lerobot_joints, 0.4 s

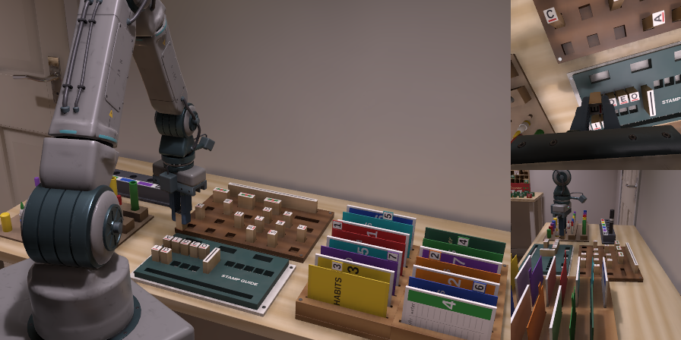R joints -38 32 -5 121 6 27 16, 417 239 893, 0 0 -100, 22 -98 0, 17. Torso joints 559. Base. Camera -271 -719 1532, 63 66 -41, 73 -69 1
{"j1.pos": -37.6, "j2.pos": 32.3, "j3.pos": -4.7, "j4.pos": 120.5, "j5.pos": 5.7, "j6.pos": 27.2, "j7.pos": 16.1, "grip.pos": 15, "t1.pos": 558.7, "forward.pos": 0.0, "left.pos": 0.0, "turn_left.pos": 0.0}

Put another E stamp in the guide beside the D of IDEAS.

{"j1.pos": -47.8, "j2.pos": 29.2, "j3.pos": -17.3, "j4.pos": 129.6, "j5.pos": 20.9, "j6.pos": 23.7, "j7.pos": 52.8, "grip.pos": 9, "t1.pos": 558.7, "forward.pos": -0.1, "left.pos": 0.0, "turn_left.pos": 0.0}
